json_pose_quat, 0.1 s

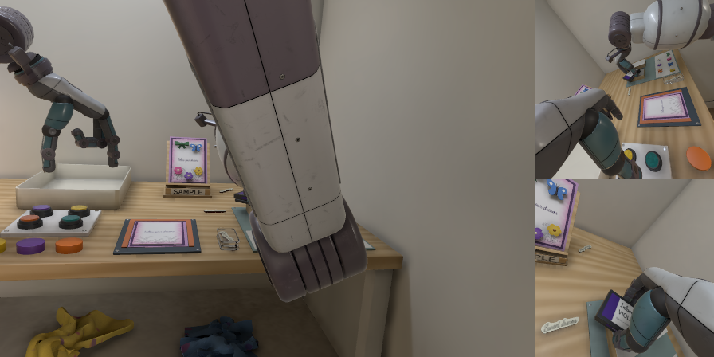R 802 -136 46, -3 -12 -99, 96 -27 1, 59, tips 21 17 153, 29 96 154, 5 97 154. L 559 171 130, 1 -1 -100, -82 57 -1, 68, tips 21 2 153, 21 -118 154, 9 -54 93. Base. Camera -132 -341 279, 96 20 -20, 21 -97 7
{"right": {"position": [0.802, -0.136, 0.046], "rotation": [0.039, 0.796, 0.603, -0.046], "gripper": 0.059, "thumb": [0.021, 0.017, 0.153], "index": [0.029, 0.096, 0.154], "middle": [0.005, 0.097, 0.154]}, "left": {"position": [0.559, 0.171, 0.130], "rotation": [0.003, -0.464, 0.886, -0.006], "gripper": 0.068, "thumb": [0.021, 0.002, 0.153], "index": [0.021, -0.118, 0.154], "middle": [0.009, -0.054, 0.093]}, "base": [0.000, 0.000, 0.000]}

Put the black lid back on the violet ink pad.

{"right": {"position": [0.801, -0.137, 0.054], "rotation": [0.036, 0.795, 0.604, -0.048], "gripper": 0.045, "thumb": [0.024, 0.052, 0.145], "index": [0.029, 0.075, 0.150], "middle": [0.006, 0.082, 0.151]}, "left": {"position": [0.561, 0.171, 0.130], "index": [0.021, -0.117, 0.154], "middle": [0.009, -0.054, 0.092]}}
